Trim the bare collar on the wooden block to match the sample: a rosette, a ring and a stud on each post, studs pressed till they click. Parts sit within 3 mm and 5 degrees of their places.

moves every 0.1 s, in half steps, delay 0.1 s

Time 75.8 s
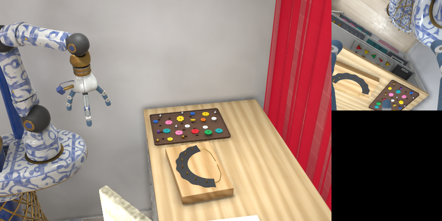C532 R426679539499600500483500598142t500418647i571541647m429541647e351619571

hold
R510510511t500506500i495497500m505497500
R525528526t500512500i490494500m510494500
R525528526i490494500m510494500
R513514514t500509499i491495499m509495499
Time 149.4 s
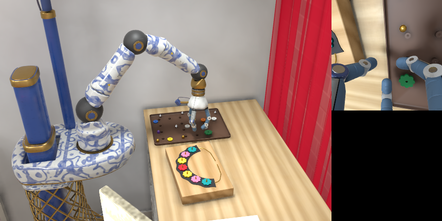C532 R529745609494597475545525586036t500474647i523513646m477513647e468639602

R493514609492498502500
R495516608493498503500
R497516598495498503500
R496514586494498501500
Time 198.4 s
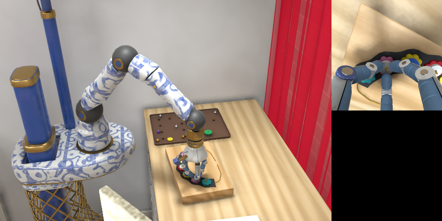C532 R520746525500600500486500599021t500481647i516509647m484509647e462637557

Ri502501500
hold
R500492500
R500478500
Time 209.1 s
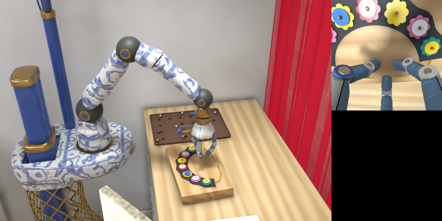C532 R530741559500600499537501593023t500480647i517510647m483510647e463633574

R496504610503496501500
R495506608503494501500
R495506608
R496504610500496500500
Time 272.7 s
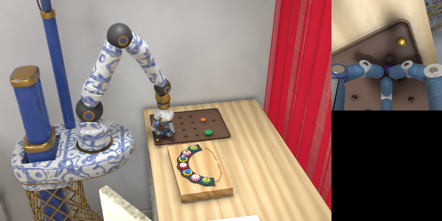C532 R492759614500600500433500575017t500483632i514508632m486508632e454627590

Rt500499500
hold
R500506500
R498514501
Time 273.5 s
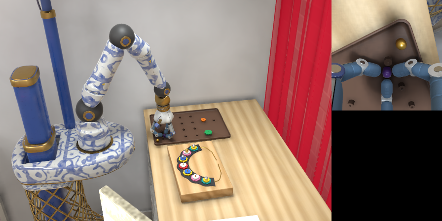C532 R491761614500600500434500575021t500482632i515509633m484509633e456628591

Rt500505500i496497500m505497500
hold
Rt500505500i496497500
Rt500504500i495497499m505497499
Rt500504500i495497500m505497500
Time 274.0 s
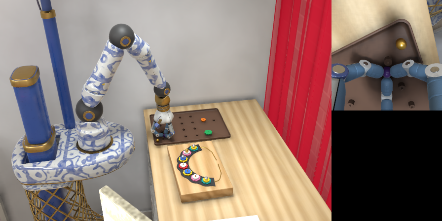C532 R491761614500600500433500575011t500487632i512507633m489506633e456628591

Rt500502500i499500500m501500500
Rt500501498i497499497m503498497
Rt500503497i494497495m506497495
Rt500502498i495497496m505497496
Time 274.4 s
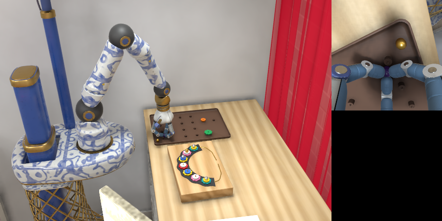C532 R491761614500600500433500575008t500488633i511506633m490506633e456628591

hold
R500496500t500503498i494497496m506497496
R500488500i493496495m507497495
R502476495t500504497m507496494
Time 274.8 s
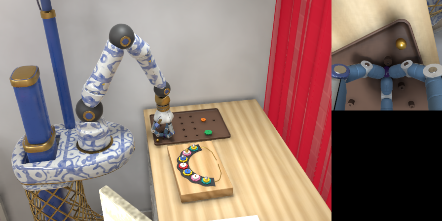C532 R491761614500600500433500575008t500488632i511506633m490506633e455628591

R503468488
R509464472500502500500
R515460451500504500500
R519458432500506500500
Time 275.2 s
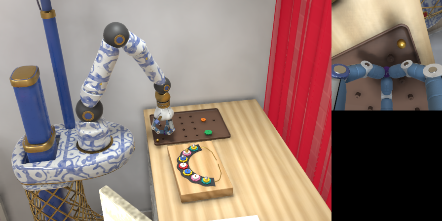C532 R492754611501600500434500575008t500488632i511506633m490506633e450625588

R525458416498506501500
R529462405498508501500
R531468400498508501500
R530476398498506501500
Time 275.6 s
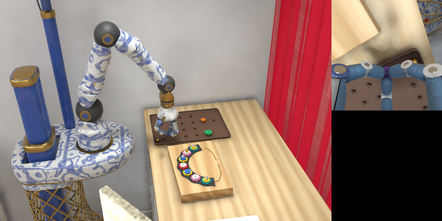C532 R498745590500600500438500579008t500488632i511506633m490506633e442622580

R529482396500506500500
R529488396500508500500
R531492395498508501500
R530494402497508499500
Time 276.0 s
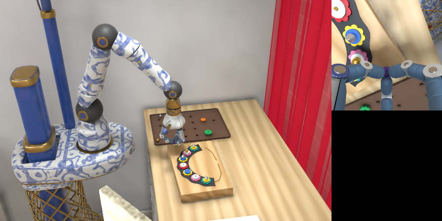C532 R504741568500600501443499582008t500488632i511506633m490505633e445624573

R527496410497506499500
R520498425497506499500
R517500441
R511500462
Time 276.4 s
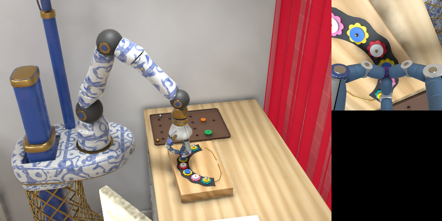C532 R509740549500600500447500585008t500488632i511506633m490505633e449626567

R505500482500502500500
hold
hold
R499514503
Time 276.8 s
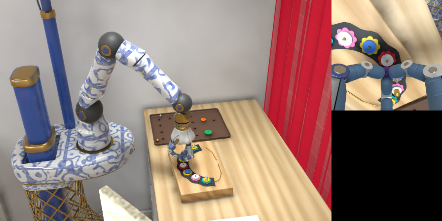C532 R510740545500600500447499585008t500488632i511506633m490505633e449627566

R498526501t500504498i492496494m507497495
R498526501
R498520501
R499514503
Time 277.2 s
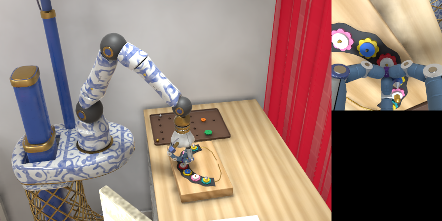C532 R509745546500600500447500585008t500488632i511506633m490506633e451628565

R502508504
R501506502
R500504500
hold
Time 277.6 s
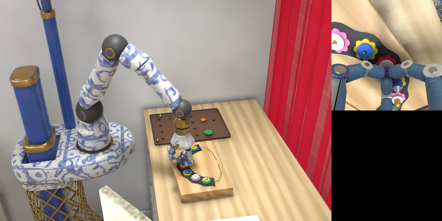C532 R509747546500600500447500585008t500488632i511506633m490505633e453629564

hold
hold
R500506500
R500510500
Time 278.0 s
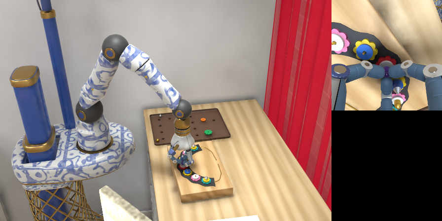C532 R509748546500600500447500585008t500488632i511506633m490505633e453629564

R500514500
R500518500
R500518500
hold
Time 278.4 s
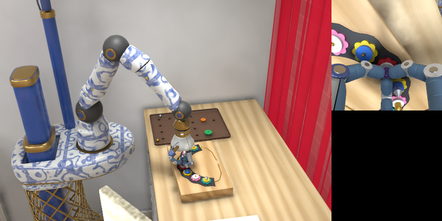C532 R510749546500600500447500585009t500488631i511506631m490506631e454630564

hold
R501504502t500502499i496498498m504498498
R501496502t500500501i499500500m501500500
R500496500t500499500i501501500m499501500
R500494500t500498500i501501500m498501500
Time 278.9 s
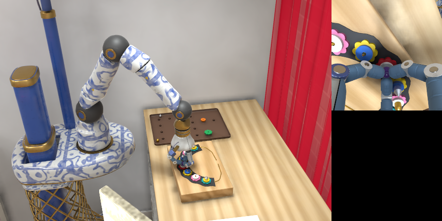C532 R510748546500600500447500585009t500487632i511506632m490506632e453629564

R500484500t500497500i502501500m497501500
R498472505i502501500m497502500
R493470523500502500500t500498500i502501500m497502500
R490474544i502501501m498502501
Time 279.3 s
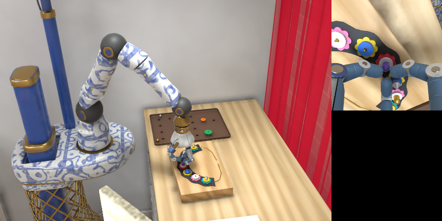C532 R509744548500600500448500585015t500484632i513507631m487508632e450627566

R485484571500504500500t500498501i502501501
R478494594501506502500
R476500604501508502500
R476504606500508500500m499500500
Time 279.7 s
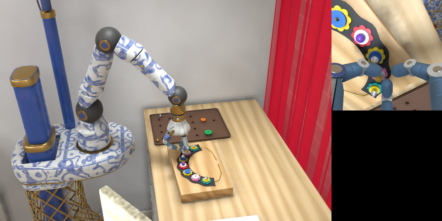C532 R506741564500600500451500587018t500483633i515508632m486509632e446625572

R476506604503508501500
R476506606503506501500
R476508604501506502500
R476508606501506502500
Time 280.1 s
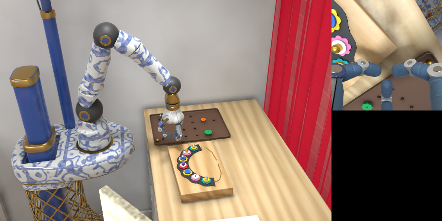C532 R501743587500600499456501590019t500482633i515508632m485509632e443623580

R476508606502508499500
R476510604502508499500
R476512604503506501500
R476514604503506501500
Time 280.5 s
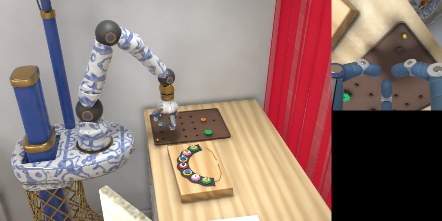C532 R495745613500600499461501592019t500482633i515508632m485509632e445623588

R476514604503506501500
R476516604503506501500
R477516603503508501500
R477518603502508499500
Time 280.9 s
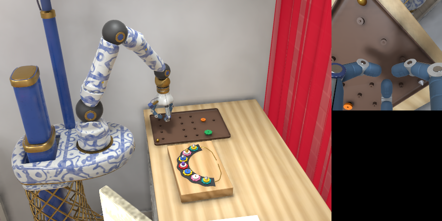C532 R491749636500600499466500594019t500482633i515508632m485509632e450627598

R479520593502506499500
R480518580503504501500
R485516562503504501500
R489512547502504499500
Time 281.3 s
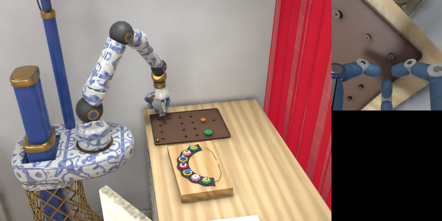C532 R487752653500600500470500595019t500482633i515508632m485509632e454631606

R493506528
hold
hold
R501500497
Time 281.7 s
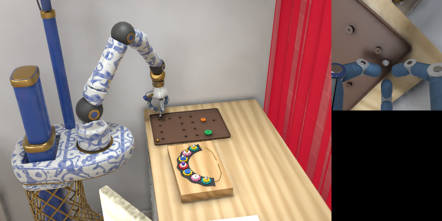C532 R486754658500600500471500596019t500482633i515508632m485509632e455633610

hold
hold
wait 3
R501508497t500505500i496498500m504498500
R501514497
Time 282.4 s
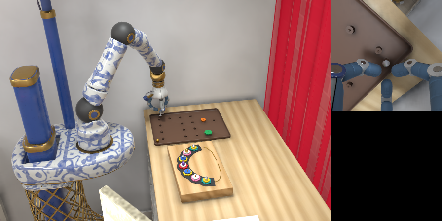C532 R486754658500600500471500596019t500482633i515508632m485509632e455632610

R502514499t500505500i496498500m504498500
R503512501t500500499i499500500m501500500
R500516500t500502498i496498498m503498498
R500520500t500502500i498499500m502499500
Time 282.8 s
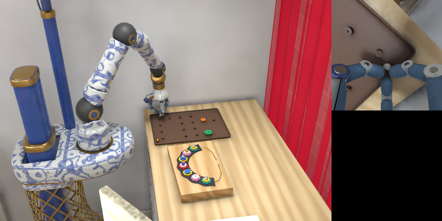C532 R487757657500600500471500596010t500487632i511506632m489507632e457634612

R500514500t500501500i498499499m502499499
R500506500500500500500t500503499i497498498m504498498
R500502496t500501500i499500500m500499500
R502500490t500502499i497499499m502498499
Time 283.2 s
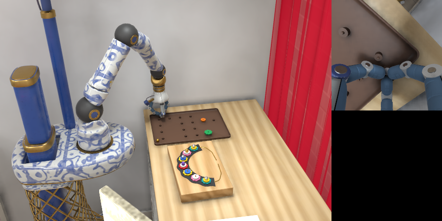C532 R487760657500600500471500596004t500490631i508505631m492505631e458635613

R505500487t500499501i501501502m499501502
R506500484
R504500485
R503498488i501500501
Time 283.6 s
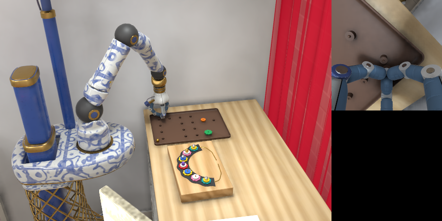C532 R488760654500600500471500596005t500489632i508505632m491505632e458635611

R502496495
R502494499
hold
R500498500
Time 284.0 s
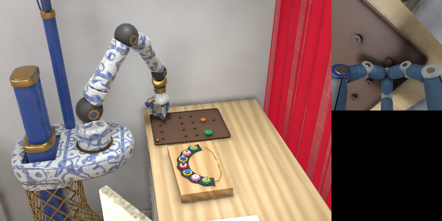C532 R488759653500600500471500596005t500489632i509505633m491506633e458634610

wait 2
Rt500494500i505503500m495503500
Rt500493500i507504500m493503500
Rm494503500
hold
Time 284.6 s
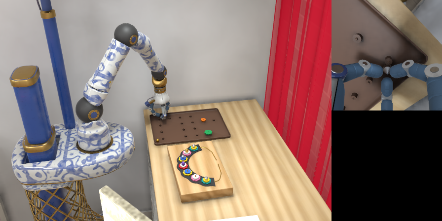C532 R488759653500600500471500596017t500483632i514508633m486508633e458634610

Ri501501500
hold
R500504500
R500510500
R500510500
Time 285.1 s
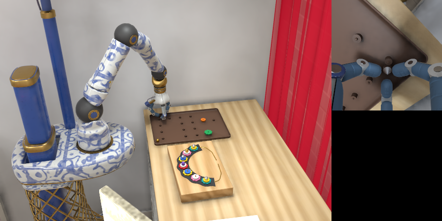C532 R488760653500600500471500596020t500482632i515509633m485509633e458635611

hold
hold
R500500500
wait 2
Rt500503501i497498500m503499500
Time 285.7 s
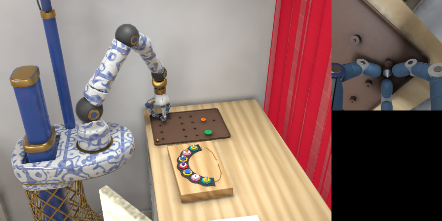C532 R488761653500600500471500596020t500482632i515509633m485509633e459635611

Rt500505501i495497500m504497500
Rt500505500m504497500
Rt500505500i495497500m505497500
Rt500505500i495497500m505498500
Rt500505500i495497500m505498500
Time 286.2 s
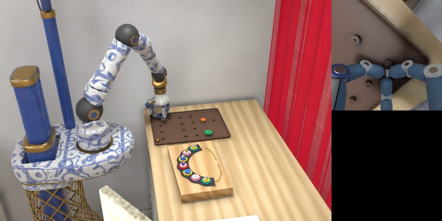C532 R488761653500600500471500596008t500488633i510506633m489506633e459635611

Rt500501499i498499498m502499498
Rt500503496i495497495m505497495
Rt500505495i492495493m508496493
Ri492495493
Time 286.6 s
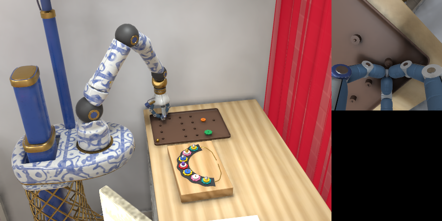C532 R488761653500600500471500596008t500489633i510506634m489506633e458635611

R499498498
R499492498
R499482498
R502474490
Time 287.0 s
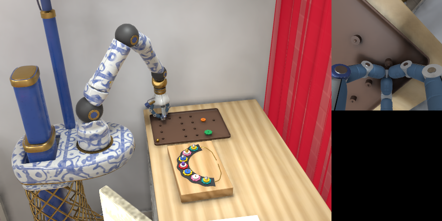C532 R488760653500600500471500596008t500488633i510506633m489506633e458634610

R505470478
R511468457
R514466436
R521464417
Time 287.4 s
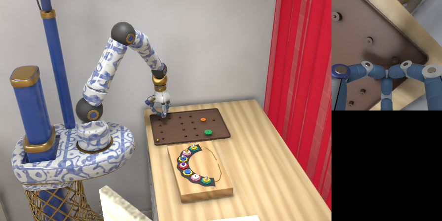C532 R489753646500600500471500596008t500488633i510506633m489506633e453629602

R523464403
R523468399498500501500
R524472396
R526476395
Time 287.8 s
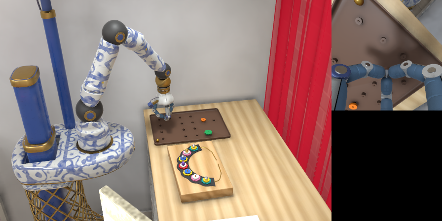C532 R493746628500600501471499596008t500488633i510506633m489506633e448625593

R526480395
R526484395
R525486393497500499500
R525490393
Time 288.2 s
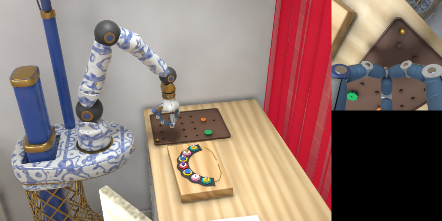C532 R499742602500600501471499596008t500488633i510506633m489506633e442622583

R525492393
R525494393
R525494393
R525496393
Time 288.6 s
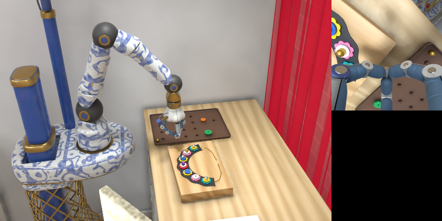C532 R504740578500600501471499596008t500488633i510506633m489506633e444623577

R527498393e521512475
R525500393
R524502396
R523502403
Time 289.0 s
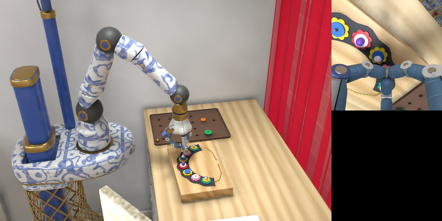C532 R509739558500600501471499596008t500488633i510506633m489506633e447625572

R520502416
R517502432
R512502450
R507502472
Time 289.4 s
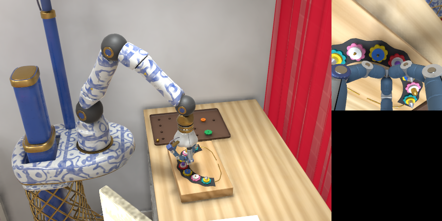C532 R513740537500600501471499596008t500488633i510506633m489506633e453630563

hold
hold
hold
hold
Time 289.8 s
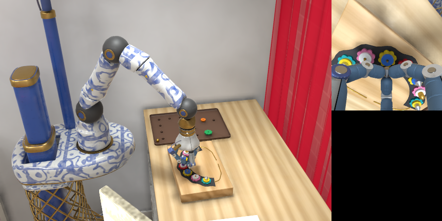C532 R513740535500600500471500596008t500488633i510506633m489506633e453630563

hold
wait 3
R498514501
R496528502
R498528501
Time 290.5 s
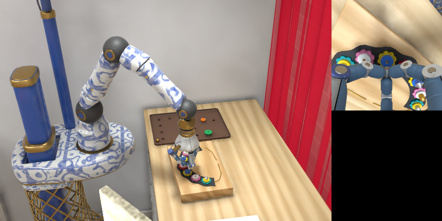C532 R513743535500600500471500596008t500488633i510506633m489506633e455631562

R498520501
R500514500
R503510501
R503506501
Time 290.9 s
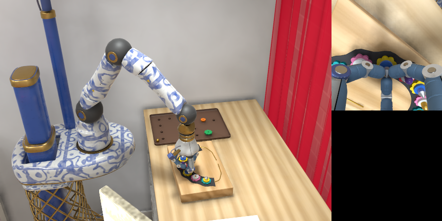C532 R513747535500600500471500596008t500488633i510506633m489506633e456632561

R501504502
hold
hold
hold
R500506500
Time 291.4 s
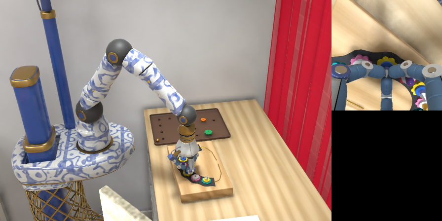C532 R513747535500600500471500596008t500488633i510506633m490506633e456632561

R500512500
R499516503
R499520503
R501520502
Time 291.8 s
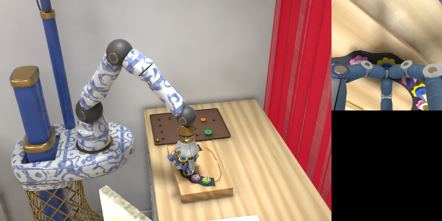C532 R513749535501600500471500596008t500488632i511506632m489506632e457632561

hold
hold
R499506503t500504498i493496497m506497497
R499500503t500501499i498499499m502499499
R499498503t500499500i501500500m500501500
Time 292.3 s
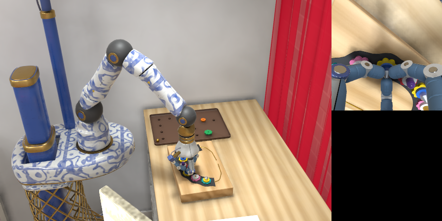C532 R513749535500600500471500596008t500488632i511506632m490506632e457632561

R501494502t500499500i501501500m499501500
R500484500t500498500i502502500m498502500
R497474503t500497500i503502500m497502500
R491470519t500497500i503502500m497502500
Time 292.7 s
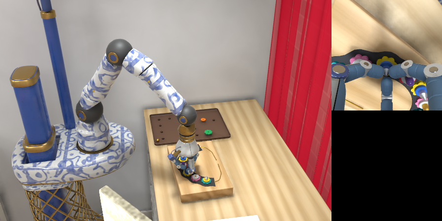C532 R513746536500600500471500596011t500486632i512507632m489507632e455631562

R483472539500498500500
R470484564t500499500i502501501m498501501
R462496584500498500500t500499500
R460504594501496502500
